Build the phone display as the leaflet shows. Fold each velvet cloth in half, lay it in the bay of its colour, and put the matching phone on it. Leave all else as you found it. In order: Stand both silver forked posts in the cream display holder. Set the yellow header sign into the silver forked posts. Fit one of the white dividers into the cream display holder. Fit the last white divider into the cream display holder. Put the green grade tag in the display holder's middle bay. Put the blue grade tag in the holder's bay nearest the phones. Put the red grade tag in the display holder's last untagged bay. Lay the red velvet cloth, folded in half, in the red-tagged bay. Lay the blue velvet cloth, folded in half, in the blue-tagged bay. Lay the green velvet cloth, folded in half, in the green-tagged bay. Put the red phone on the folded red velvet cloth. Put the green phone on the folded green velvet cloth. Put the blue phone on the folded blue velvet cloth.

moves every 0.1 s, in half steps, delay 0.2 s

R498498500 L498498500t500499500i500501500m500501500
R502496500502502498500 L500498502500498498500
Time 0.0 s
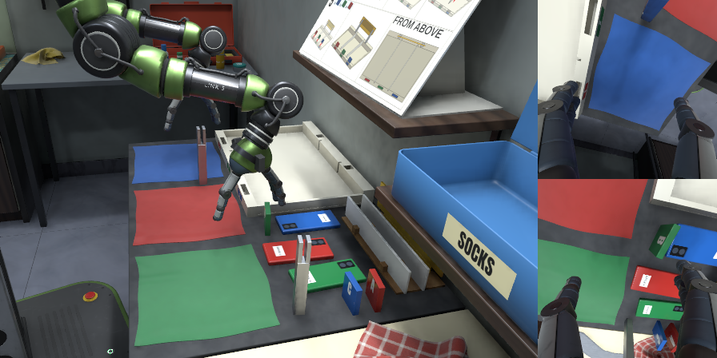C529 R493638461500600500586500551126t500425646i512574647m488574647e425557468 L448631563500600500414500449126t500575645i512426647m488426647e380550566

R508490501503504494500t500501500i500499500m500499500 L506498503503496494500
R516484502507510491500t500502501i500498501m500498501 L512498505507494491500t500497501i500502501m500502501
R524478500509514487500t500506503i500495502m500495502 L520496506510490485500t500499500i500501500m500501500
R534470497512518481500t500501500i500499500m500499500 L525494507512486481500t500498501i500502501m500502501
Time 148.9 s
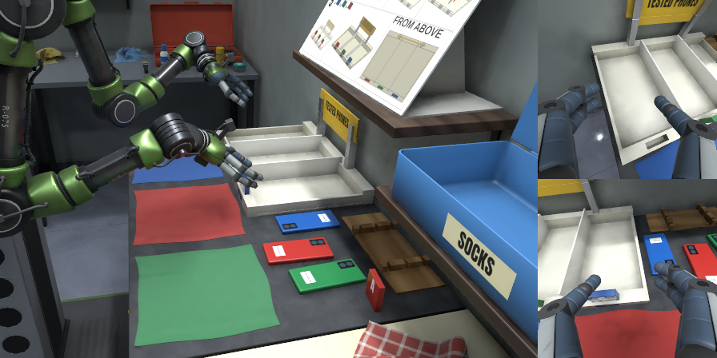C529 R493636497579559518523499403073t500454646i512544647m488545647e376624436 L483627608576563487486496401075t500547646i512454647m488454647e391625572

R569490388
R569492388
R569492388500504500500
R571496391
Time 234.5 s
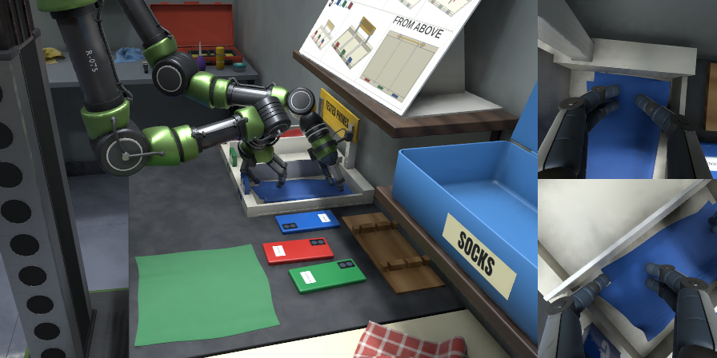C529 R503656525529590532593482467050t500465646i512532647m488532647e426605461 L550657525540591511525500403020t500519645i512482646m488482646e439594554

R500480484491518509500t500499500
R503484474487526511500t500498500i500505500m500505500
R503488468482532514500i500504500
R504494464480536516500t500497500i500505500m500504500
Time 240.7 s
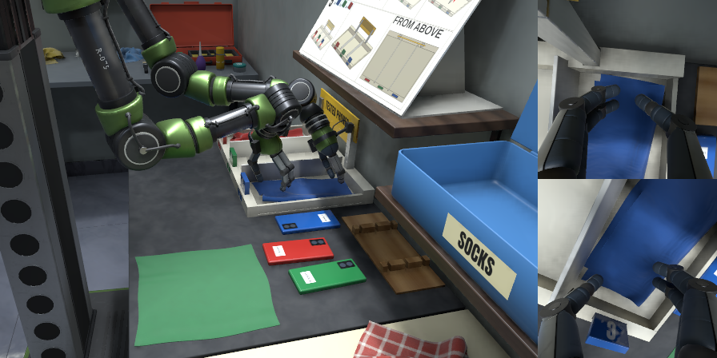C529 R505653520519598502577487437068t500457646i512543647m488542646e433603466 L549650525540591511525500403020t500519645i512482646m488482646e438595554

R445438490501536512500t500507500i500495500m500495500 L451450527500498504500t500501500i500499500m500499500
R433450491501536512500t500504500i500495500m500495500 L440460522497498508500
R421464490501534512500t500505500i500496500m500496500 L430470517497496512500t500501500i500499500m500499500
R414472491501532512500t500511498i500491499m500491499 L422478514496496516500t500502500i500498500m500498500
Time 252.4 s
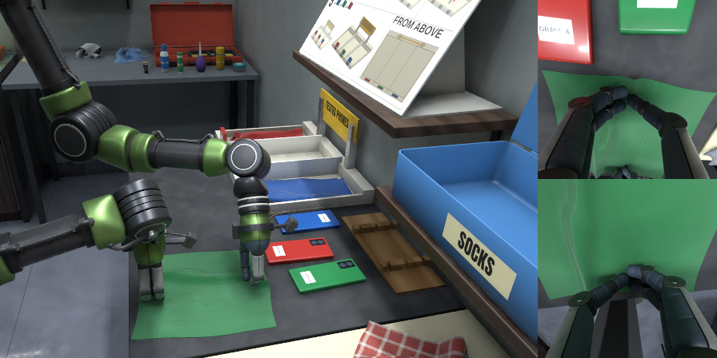C529 R449660417500600499521499402000t500493644i512508645m488508645e376606361 L496660429499600501522501402000t500507644i512492645m488492645e408600466

Rt500502500i500498500m500498500 Lt500498500i500502500m500502500
Rt500509496i500493497m500493498 Lt500492496i500507497m500507497
Rt500516491i500487494m500487494 Lt500485491i500513494m500513494
Rt500516491i500487494m500487494 Lt500485492m500513494
Lt500487493
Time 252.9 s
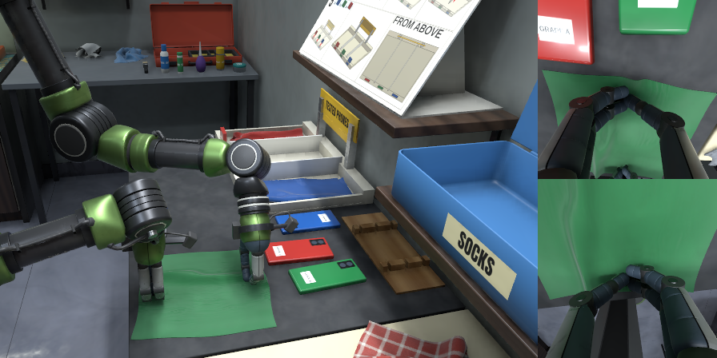C529 R449660417500600499521499402000t500495643i512506645m488506645e376606361 L495660429499600501522501402000t500503642i512494645m488495645e408600466

Lt500504505i500499503m500500503
Ri500489495
Lt500501503i500501502m500501502
Lt500498501i500503501m500504500
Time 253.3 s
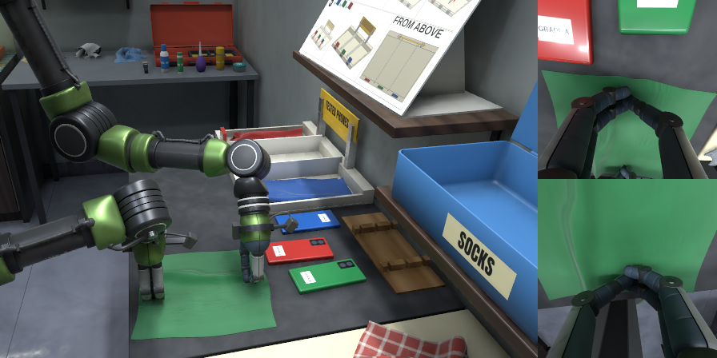C529 R449660417500600499521499402000t500499641i512503644m488504644e376606361 L496660429499600501522501402000t500503644i512496645m488496646e408600466

Li500504500
Lt500494497i500505498m500506497
Lt500485492i500512494m500513494
Lt500478486i500518490m500519490
Rt500510494i500490495m500491496 Lt500481489i500515492m500516492
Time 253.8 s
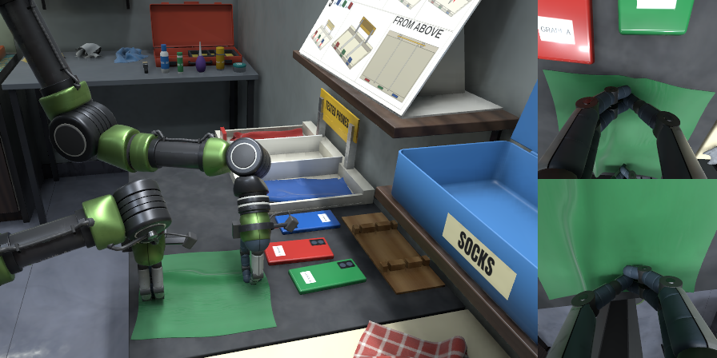C529 R449660417500600499521499402000t500499641i512503644m488503644e376606361 L496659429499600501522501402000t500503645i512496647m488497647e408600466

Rt500503499i500497499m500497499 Lt500493495i500506496m500507495
R500498500t500493503i500504502m500504502 Lt500507500i500496499m500496499
Rt500490504i500507503m500506503 Lt500511501i500493500m500492500
Rt500492503i500507502m500507503 L498500500t500509502i500492501m500491501
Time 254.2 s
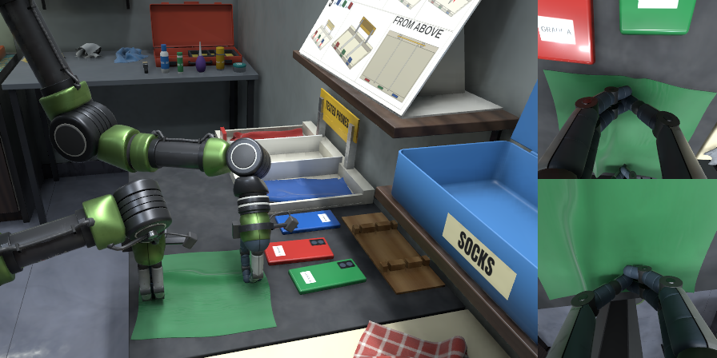C529 R449660417500600499521499402000t500498642i512504644m488504644e376606361 L496659429499600501522501402000t500501644i512497646m488498646e408600466

Ri500507502m500507502 Li500492502m500491501
Rt500493502i500508502m500509502 Lt500507502i500491502m500491501
Ri500507501m500509501 Lt500507502m500493501
R498502500t500493501i500507501m500508501 Lt500507502i500494502m500498501
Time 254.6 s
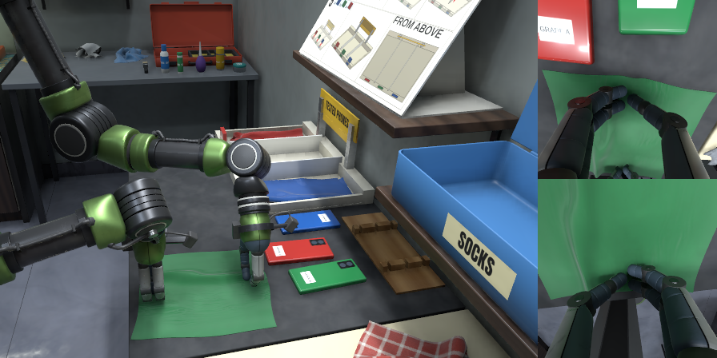C529 R449659417500600499521499402001t500491645i512509646m488509646e376606361 L496659429499600501522501402002t500509645i512490646m488489646e408600466

Rm500506501 Lt500506501i500495501m500501500
Rt500492501i500506500m500506501 Lt500509501i500494501m500501500
Li500494501m500500499
Rt500491501i500507500m500507501 Lt500510501i500492501m500497500
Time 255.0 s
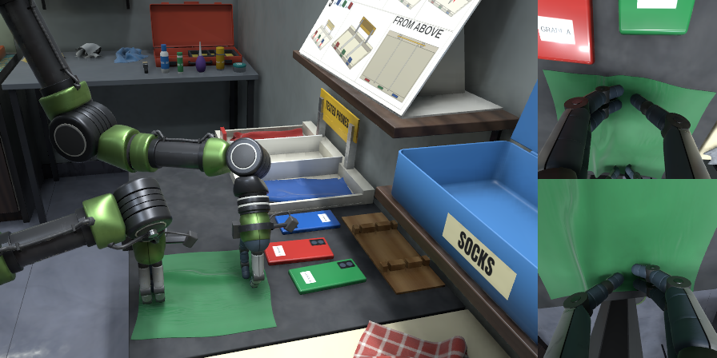C529 R449659417500600499521499402012t500486645i512515647m488515646e376606361 L496659429499600501522501402010t500513645i512486647m488486647e408600466

Ri500504500m500507501
Rt500490501i500504500m500509501 Lt500510501i500491500m500496500
Rt500492501i500500501 Li500492500m500497500
Rt500490501i500501500m500509501 Lt500509501i500491500m500496500
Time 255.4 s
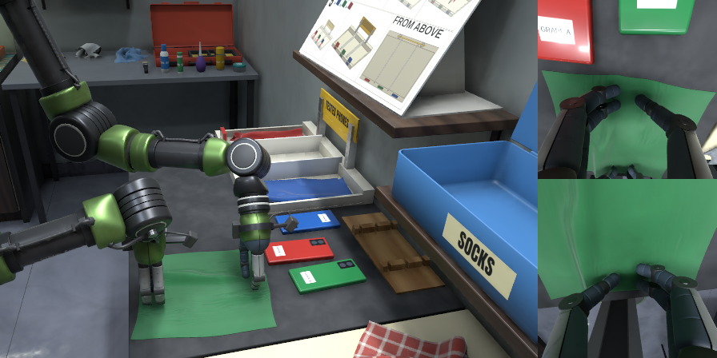C529 R449659417500600499521499402022t500481645i512521646m488519647e376606361 L496659429499600501522501402020t500520645i512482647m488484647e408600466

Ri500499500 Lt500508501
Rt500492501i500502500m500508501 Lt500510501i500494500m500496500
Ri500502500m500506500 Li500496501
Lt500504500i500496500m500501500
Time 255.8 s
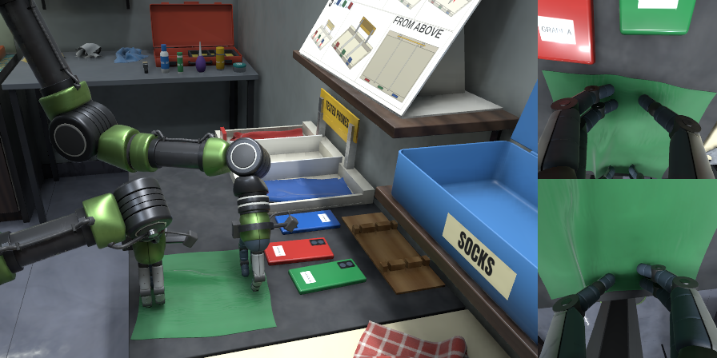C529 R449659417500600499521499402032t500474645i512521647m488525647e376606362 L495659429499600501522501402031t500524645i512473646m488480647e408600466

Rt500501499i500497499m500499499 Lt500495499i500503500m500505499
R498500500t500501500m500498500 L498500500t500490498i500507499m500508498
R498494500i500499500m500497500 L498494500t500489498
R498488500t500496500i500509500m500503500 L498488500t500494499i500506499m500503499
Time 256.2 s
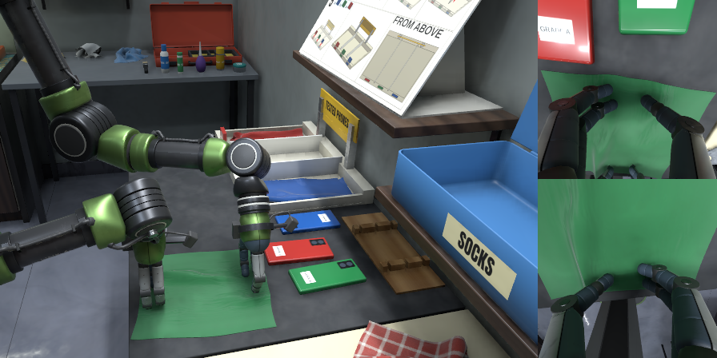C529 R449659417500600499521499402035t500473645i512521646m488528646e376606361 L496659429499600501522501402032t500526645i512472646m488481646e408600466

R498484500t500495500i500511500m500504500 L500482500t500504501i500499500m500494501
R496484500 L498482500t500512502i500493501m500486502
R496486500i500504500m500502500 L498484500t500513502i500491501m500485502
R498490500
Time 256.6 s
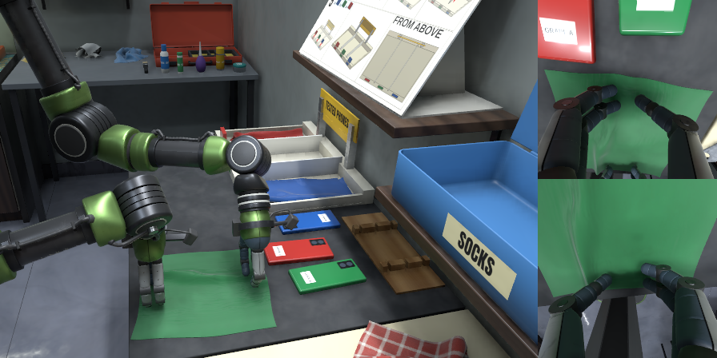C529 R449658417500600499521499402042t500469645i512528646m488529646e376606361 L496658429499600501522501402024t500521644i512477646m488482645e408600466

Rm500501500 Lm500495500
hold
hold
hold
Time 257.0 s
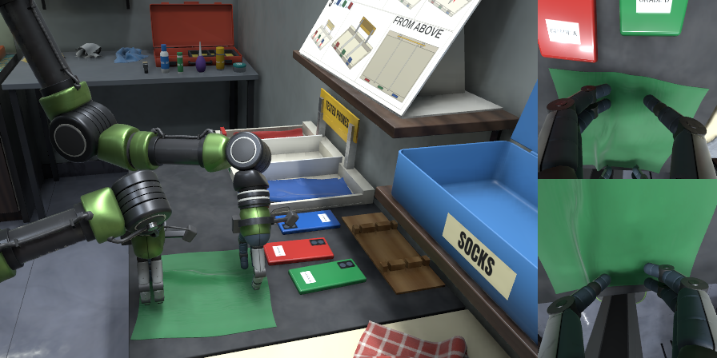C529 R449656417500600499521499402045t500468645i512531646m488531646e376606361 L496656429499600501522501402045t500531646i512469646m488470647e408600466

R498498504 L500498498
R497498508500502500500 L500498496500502500500
R495498514498506500500 L501498494502506500500
R494500518498508498500 L501500492502508500500
R494502518498508498500 L501502490502508500500
R494506516498508500500 L501504492500508500500
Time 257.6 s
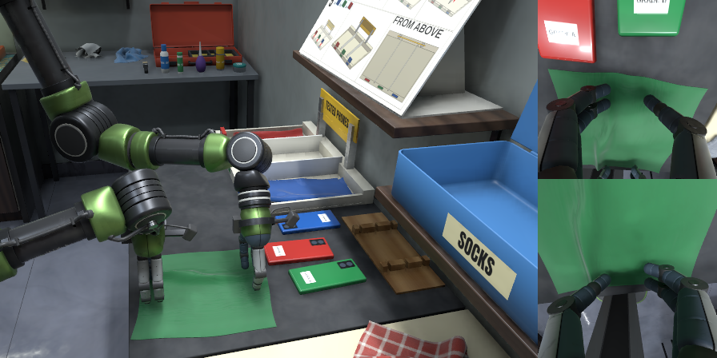C529 R449656418500600498520498402045t500468645i512531646m488531646e376606362 L496656428499600501521502402045t500532646i512469646m488469647e409600466

R497510510500506500500 L499508494
R497512506 L498512498
R498512502 L498512500
R498512502 L498510500
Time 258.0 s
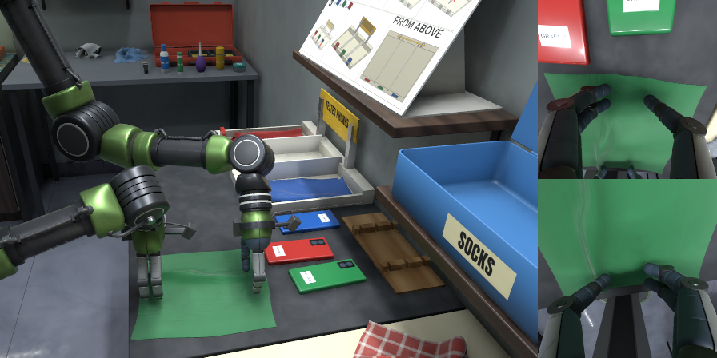C529 R448657421500600497516497401045t500468645i512531646m488531646e376606361 L496657427499600502516502401045t500532646i512469646m488469647e410599465

R498510500 L498508500
L498506500
R498504500
R498502500
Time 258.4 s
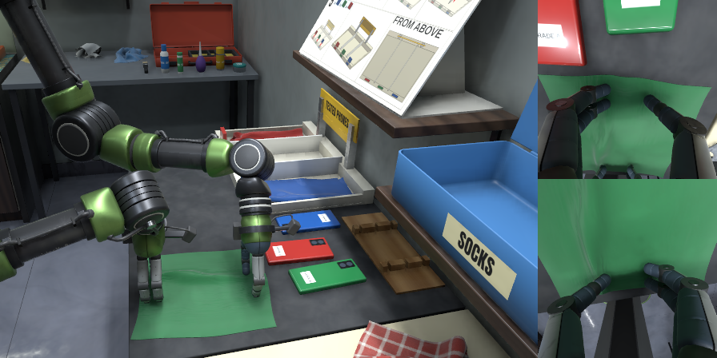C529 R448659421500600498515498401045t500468645i512531646m488531646e376606361 L496659427499600502516502401045t500532646i512469646m488469647e410599465

Lt500501500
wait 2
Rt500499501 L498504502
R498504500
Rt500504500i500497500m500497500 Lt500497500i500503500m500503500
Rt500508498i500494499m500493499 Lt500493499i500505499m500506499
Rt500510498i500492499m500492499 Lt500490498i500507499m500507499
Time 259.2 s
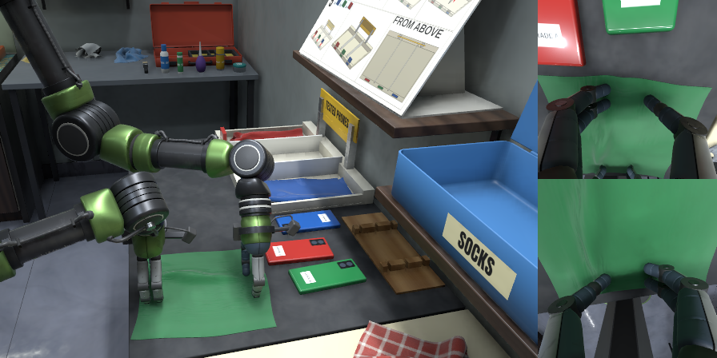C529 R448659421500600498515498401045t500469645i512531646m488531646e376606361 L496659427499600502516502401045t500532645i512469646m488469647e410599465

Lm500506499
Li500505500
Rt500503500 L498502500t500497500
Rt500501501 Lt500500501i500502500
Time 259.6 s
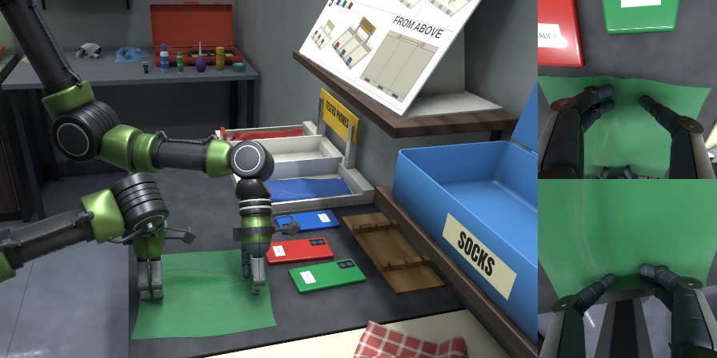C529 R448660421500600498515498401031t500476644i512523645m488525646e376606361 L496660427499600502516502401031t500524644i512474646m488476646e410599465

Rt500499501i500501501m500498500
Lt500501501
Lt500502501i500501500m500500501
Rt500498501m500501501 Lt500503501m500499501
Rt500500501i500499500m500500501 Lt500502501i500500501
Rt500503500i500497500m500497500 Lt500498500i500503500m500502500
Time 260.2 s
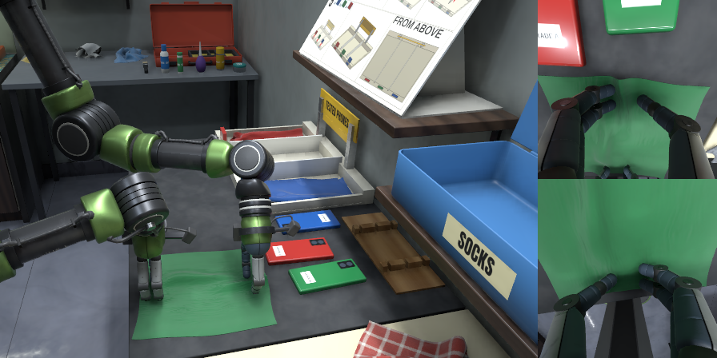C529 R448659421500600498515498401029t500477644i512524646m488523646e376606361 L496660427499600502516502401029t500522644i512475646m488477646e410599465

Rt500504499i500496499 Lt500496499i500505499m500504499
hold
Rt500506499i500496499m500495499 Lt500493499i500507499m500505499
Rt500505499 Lt500494499i500507499m500505499
Rt500509498i500493499m500492498 Lt500490497i500511498m500508498
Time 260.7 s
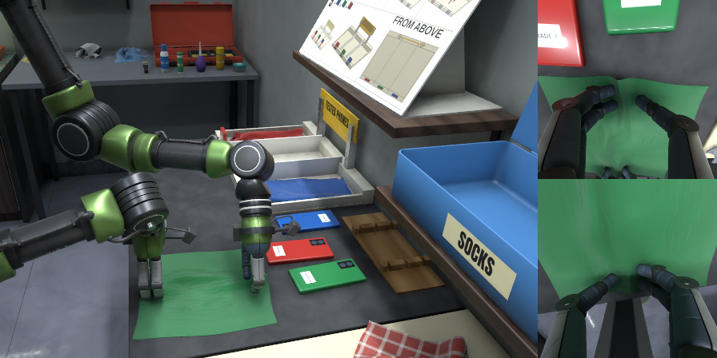C529 R448660421500600498515498401024t500480644i512520645m488522646e376606361 L496660427499600502516502401024t500519644i512476646m488480645e410599465

Rt500509497i500493498m500490497 L498502500500500500500t500491497i500511498m500508498
Rt500510496i500491497m500488496 Lt500492497i500511497m500507498
Ri500493498m500492498 Lt500496500i500507499
Rt500504500i500496500 Lt500509505i500498503m500495503
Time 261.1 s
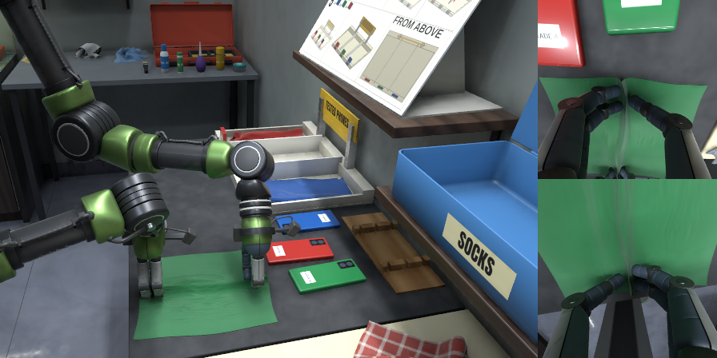C529 R448660421500600497515498401008t500489642i512513644m488515644e376606361 L496660427499600502516502401005t500508641i512484645m488489644e410599465

Lt500507504i500495502m500496502
Rt500504499i500496499m500496499 Lt500501501i500499501m500500501
Rt500505498i500495498m500495499 Lt500495498i500502499m500505499
Rt500507498i500493498m500494499 Lt500494498i500504499m500506499
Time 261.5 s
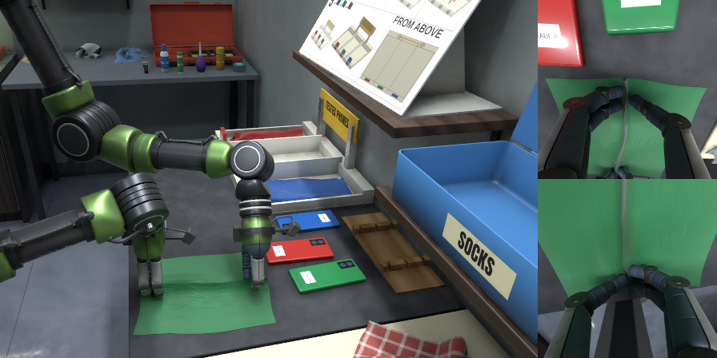C529 R448660421500600498515498401001t500492642i512510644m488510643e376606361 L496660427499600502516502401007t500511643i512487645m488487645e410599465

Rt500508497i500492498m500493498 Lt500490495i500508497m500508497
Rt500511495i500490497m500490497 Lt500490496i500510497m500509497
Rt500512494i500489496m500489496 Lt500489495i500510497m500510496
Rt500513494i500489495m500488496 Lt500489495i500510497m500510496
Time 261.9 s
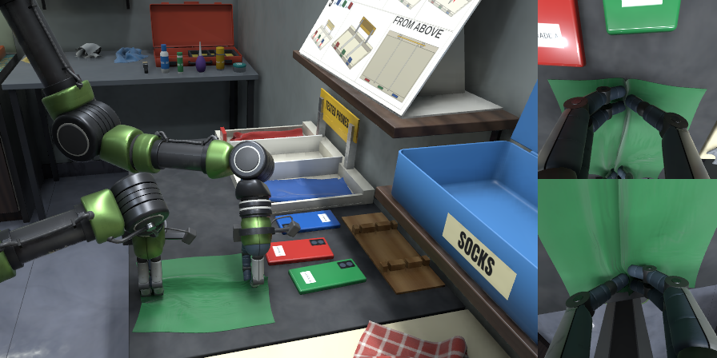C529 R448660421500600498515498401000t500493642i512509645m488510644e376606361 L496660427499600502516502401000t500505641i512490644m488492644e410599465

Rt500514493i500488495 Lt500488494i500511496m500512495
Rm500488495 Lt500487493
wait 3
R498496500 L498492500
R498488500 L498486500500500498500
R498478500 L500474500500502498500m500512495
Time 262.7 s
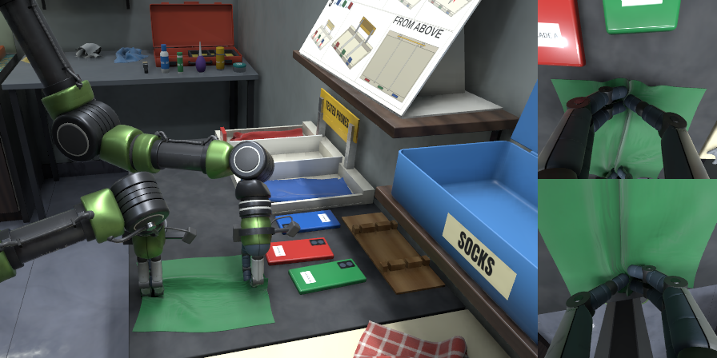C529 R448659421500600498515498401000t500493642i512509645m488509645e376606361 L496660427499600502516502401000t500505641i512492644m488493644e410599465

R496466500502502498500t500513493i500487494m500488495 L500464500498502496500i500511495
R496456500502504498500 L500454500498504496500
R496446500502504498500 L500446500499504494500
R498442500502504498500 L500440500499504494500
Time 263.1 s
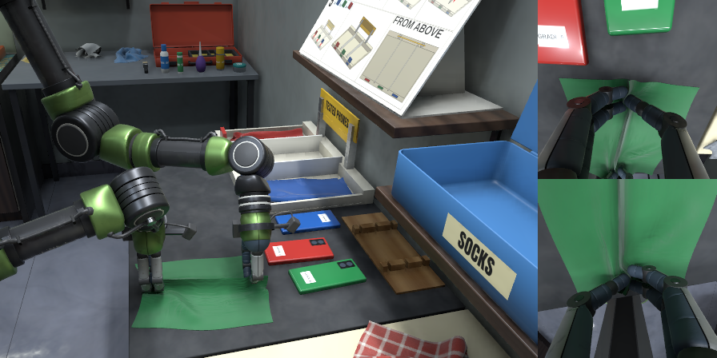C529 R448656421501600498515498401000t500494642i512509645m488508644e376606361 L496657427500600502516502401000t500505641i512492644m488493644e410599465

R498440500502504496500 L500438500499504492500
R498440502502504496500 L500438498499504490500
R498438502501504494500 L500438498501504488500
R498438502501504494500 L500438496502504484500
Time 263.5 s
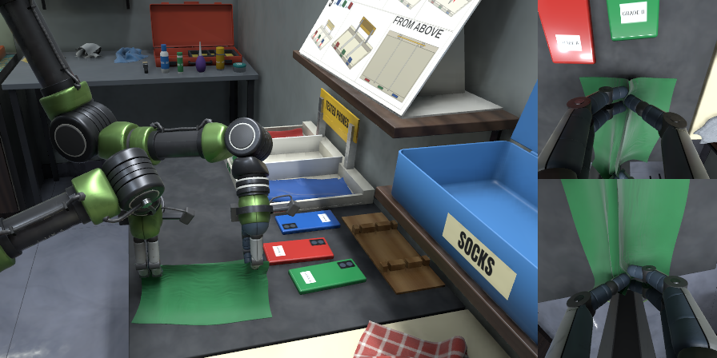C529 R448647421502600500513499401000t500494642i512509645m488508645e376606361 L496647427504600501513501401000t500505641i512492644m488493644e409600466

R498438502501504492500 L500438496502506482500
R498440502501506492500 L499440492502506482500
R496442502501506490500 L499440488502506480500
R492444499501508490500 L496442483502508480500
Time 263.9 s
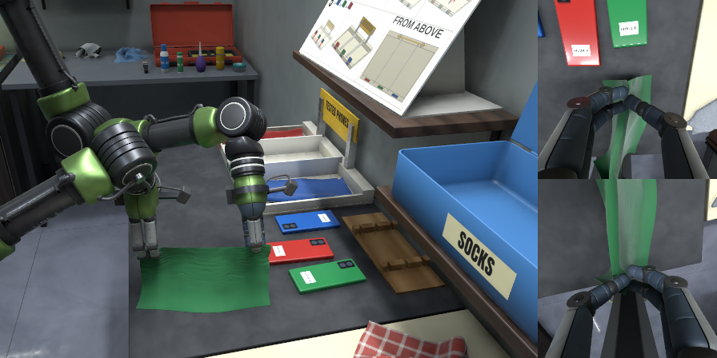C529 R449637421506600500510500401000t500494642i512509645m488508645e376606361 L497637426512599501511500401000t500505641i512492644m488493644e407600466

R488446497501510490500 L492446479502510478500
R484448494501512490500 L486448475502512478500
R483450492499512490500 L483450470500512478500
R481454490499512490500 L483454470500512480500
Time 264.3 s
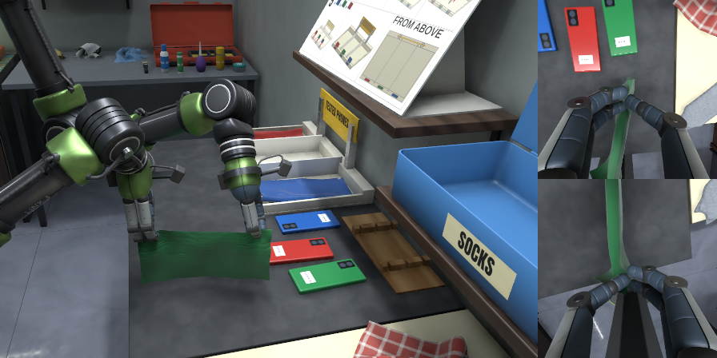C529 R448628421512599500506500400000t500494642i512509645m488508645e375606361 L496628424523597501506500400000t500505642i512492644m488493644e404601465

R483460492499512492500 L485460472500512480500
R485466492501510492500 L486468475500510484500
R486472495501508494500 L490474479499508486500
R488478495501506494500 L492478483501506488500
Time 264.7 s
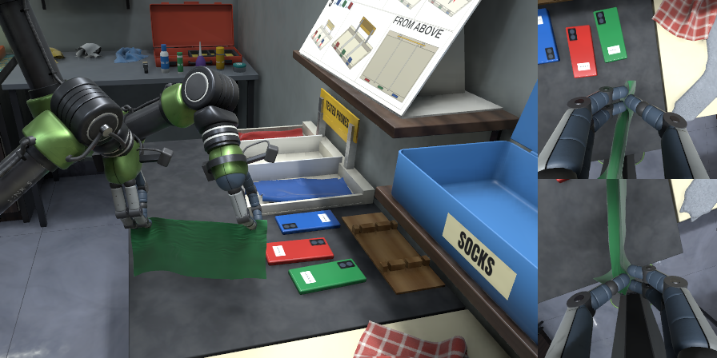C529 R446620420517599499499499400000t500494642i512509645m488508645e374605359 L494620419534594500499500400000t500505642i512492644m488493644e401602465

R490484497 L493484487501506492500
L497490494501504494500
R494494499500502500500 L498496496
hold
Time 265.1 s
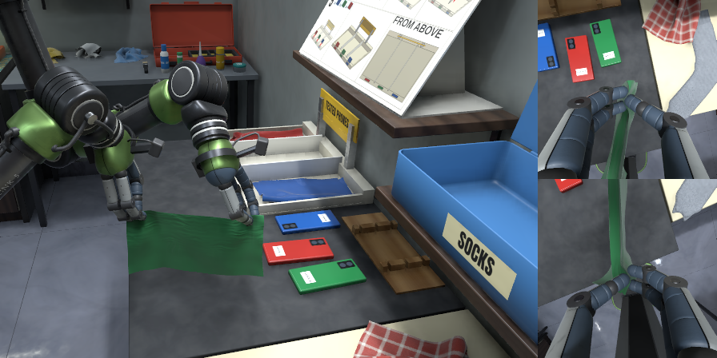C529 R444616419520598499495500400000t500494642i512509645m488508645e372605358 L493616416541591498495500400000t500505642i512492644m488493644e399603465

hold
hold
R498500502
hold
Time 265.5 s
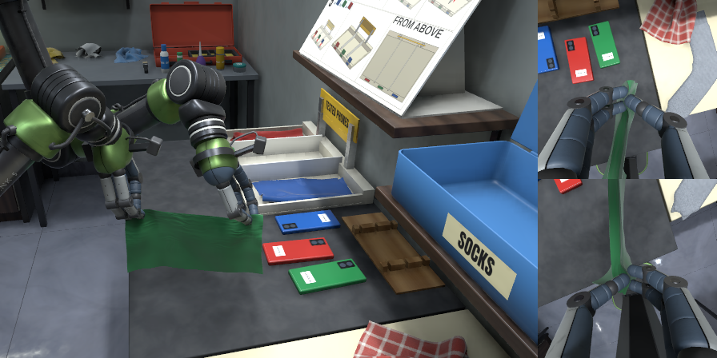C529 R444615419520598498494500400000t500494642i512509645m488508645e372605358 L492616416541591498494500400000t500505642i512492644m488493644e399603465

hold
hold
hold
hold
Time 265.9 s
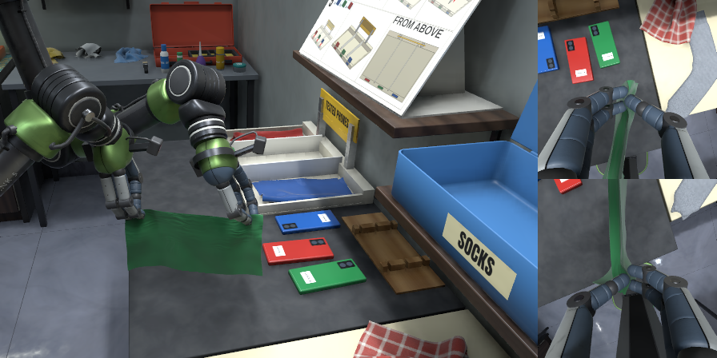C529 R444615419520598498494500400000t500494642i512509645m488508645e372605358 L492616416541591498494500400000t500505642i512492644m488493644e399603465

hold
hold
hold
hold
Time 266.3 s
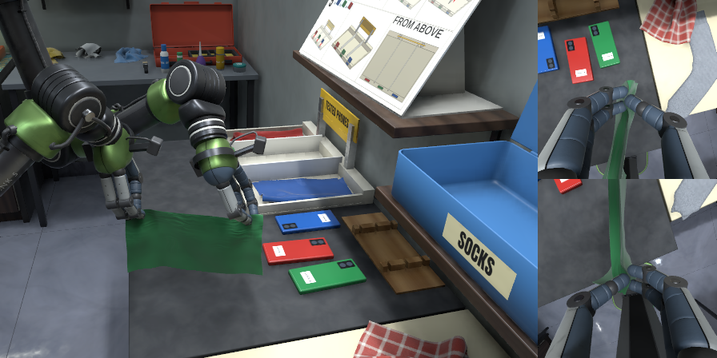C529 R444615419520598498494500400000t500494642i512509645m488508645e372605358 L492616416541591498494500400000t500505642i512492644m488493644e399603465

hold
hold
B501506503
B503518510
B505531518
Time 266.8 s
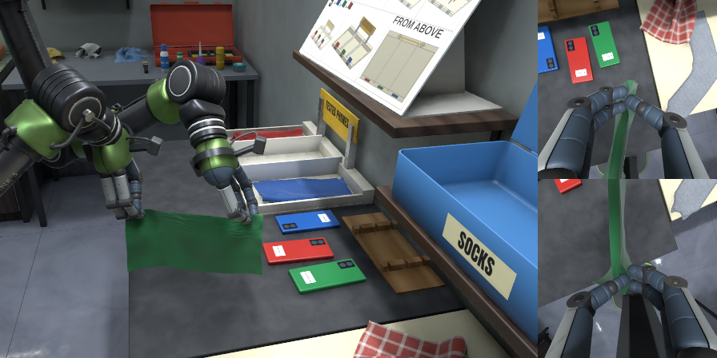C529 R444615419520598498494500400000t500494642i512509645m488508645e372605358 L492616416541591498494500400000t500505642i512492644m488493644e399603465

B506543524
B507552529
B507558533
B508560534
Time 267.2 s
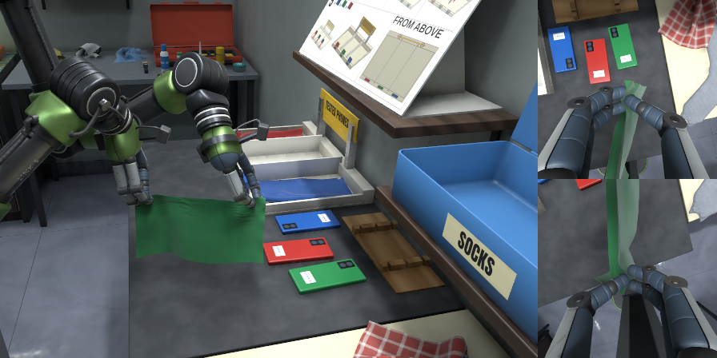C529 R445616434520598500498500400000t500494642i512509645m488508645e377605371 L494616434541591500499501400000t500505642i512492644m488493644e398603479

B508559533
B507555531
B506548528
B505538522
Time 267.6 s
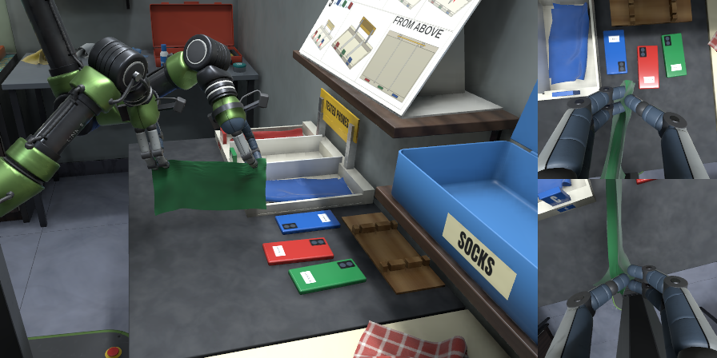C529 R445615470520598501509500400000t500494642i512509645m488508645e383605399 L493616475541591504509500400000t500505642i512492644m488493644e393603509

B504526515
B502513507
B505504504
B515505505
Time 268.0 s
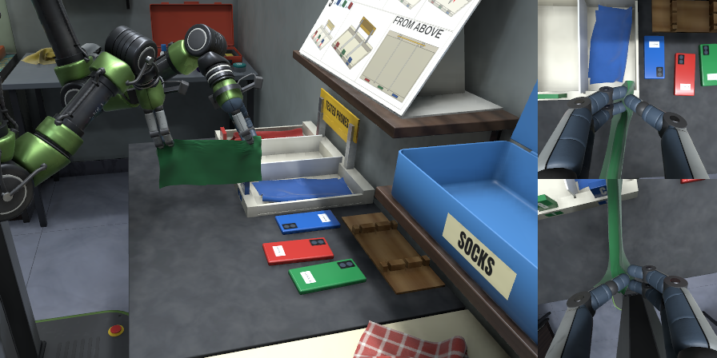C529 R443615494520598502515499401000t500494642i512509645m488508645e386605418 L490616502541591506516500401000t500505642i512492644m488493644e389603528

B529510509
B540515513
R507504515 B547519517
L507504511 B550520518
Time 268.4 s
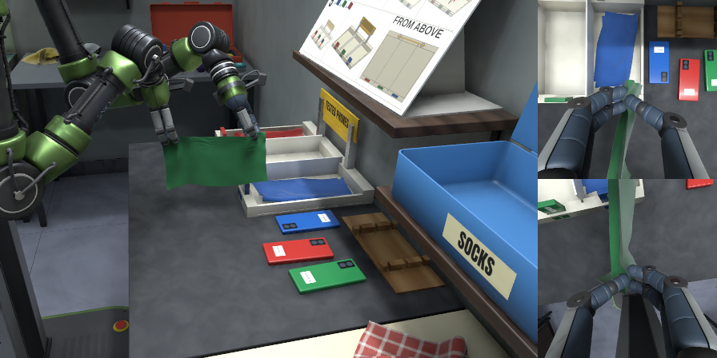C529 R447615497521598504517500401000t500494642i512509645m488508645e393605423 L494615506541591508518501402000t500505642i512492644m488493644e393603533

B548519516
B541516513
B530511510
B516506506
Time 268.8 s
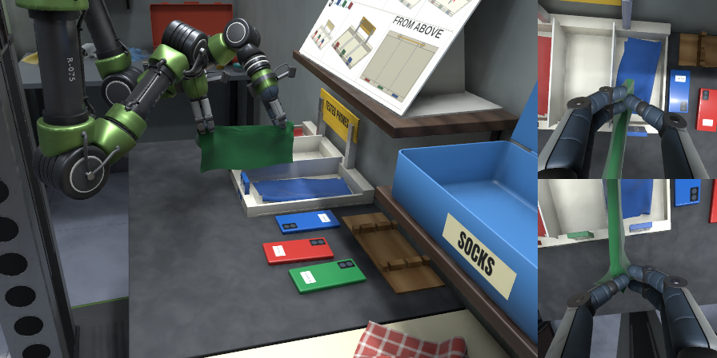C529 R466616518520598504522499403000t500494642i512509645m488508645e413605439 L513616529540591509523500403000t500505642i512492644m488493644e408603548

hold
hold
hold
hold
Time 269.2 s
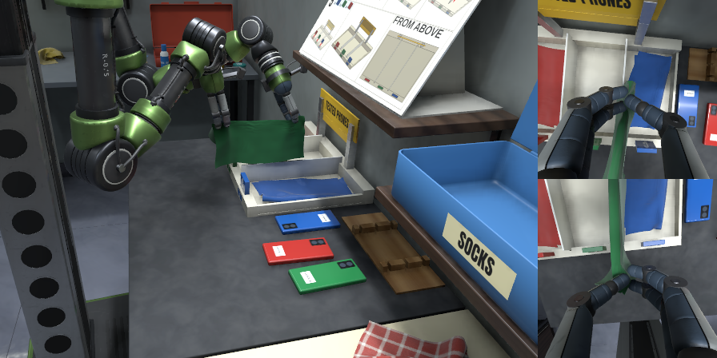C529 R472616525520598504524500403000t500494642i512509645m488508645e421605445 L519616537540591510525500403000t500505642i512492644m488493644e414603555

hold
hold
hold
hold
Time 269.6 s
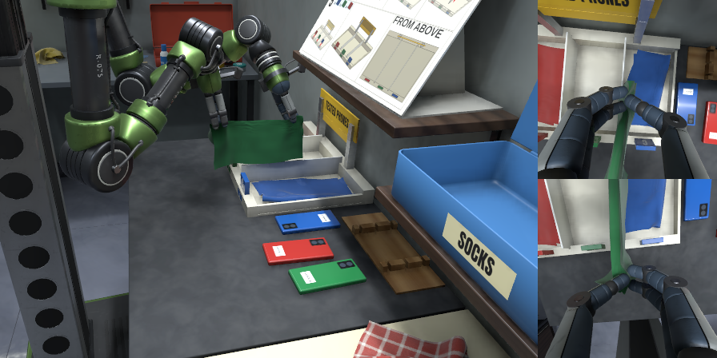C529 R471615524520598505524500403000t500494642i512509645m488508645e421605445 L518616536540591511525500403000t500505642i512492644m488493644e414603555

hold
hold
hold
hold
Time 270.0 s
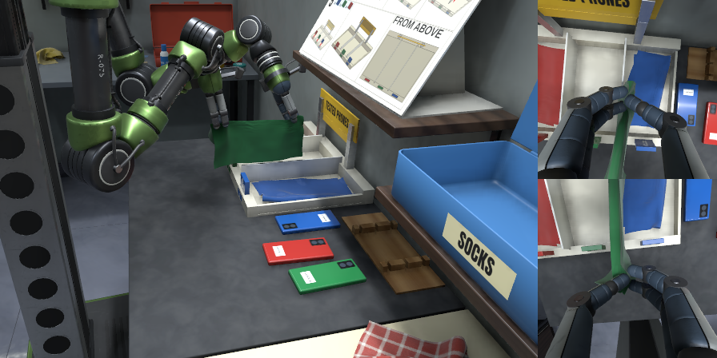C529 R471615524520598505524500403000t500494642i512509645m488508645e421605445 L518616536540591511525500403000t500505642i512492644m488493644e414603555

L498498500500500500500
hold
hold
hold
